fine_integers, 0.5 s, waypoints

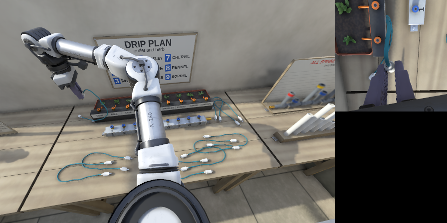R 747 310 220, 1 -6 -100, -98 -20 0, 12. Base. Head -9 46. Camera 249 -12 574, 68 -11 -72, -15 -99 0
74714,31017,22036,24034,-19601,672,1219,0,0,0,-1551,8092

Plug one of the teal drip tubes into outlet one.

71355,27073,17225,28180,-8824,6088,0,3,2,1,-1549,8092
